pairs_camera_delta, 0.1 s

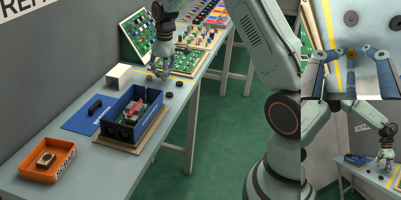R 50 -96 1213, 0 84 54, -80 32 -51, 19, tips 0 -17 146, 16 9 146, -15 9 146. Base. Camera 613, 0 -84 -54

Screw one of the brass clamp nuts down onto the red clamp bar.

position x=+0 y=-30 z=-20 grip=-15 thumb thumb_x=+0 thumb_y=+8 thumb_z=-4 index index_x=-12 index_y=-7 index_z=-6 middle middle_x=+10 middle_y=-7 middle_z=-5 | base forward=+0 left=+0 turn_left=+0.0
